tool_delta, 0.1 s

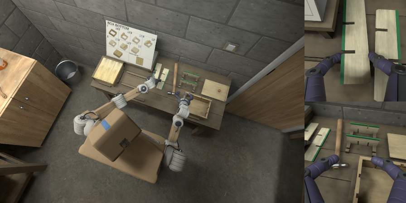R 231 1229 473, 17 57 80, 98 0 -21, 60, tips 0 -39 138, 0 38 139. L 8 1364 666, 15 79 59, 97 0 -24, 50, tips 0 33 146, 0 -33 146. Base. Camera 1385, -1 95 31, 100 1 0

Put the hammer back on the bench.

R500500500t500500500i500500500 L501500493500500500485t500485497i500521494 B500500500
